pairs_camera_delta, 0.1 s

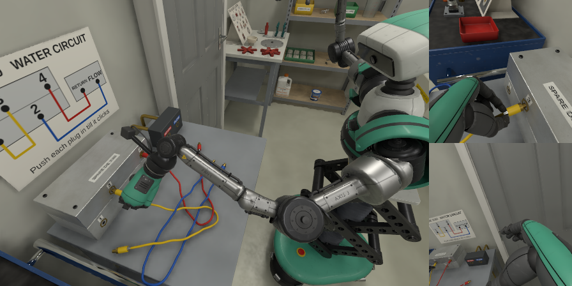R 290 -539 768, -55 83 -11, -82 -50 28, 96, tips 15 -12 123, 21 106 124, 4 106 125, -13 107 122, -28 104 102. L -248 147 591, -52 36 78, 32 -76 56, 0, tips 15 -37 124, 16 -57 126, 6 -44 74, -10 -41 66, -21 -39 59. Base. Camera 603, -1 -73 -68

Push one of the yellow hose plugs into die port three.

R: position x=+0 y=+0 z=+0 | L: position x=+0 y=-2 z=-1 thumb thumb_x=+1 thumb_y=-6 thumb_z=-2 index index_x=+1 index_y=+8 index_z=-3 middle middle_x=+0 middle_y=+0 middle_z=+0 ring ring_x=+0 ring_y=+0 ring_z=+0 little little_x=-1 little_y=+0 little_z=-1 | base forward=+0 left=+0 turn_left=+0.0
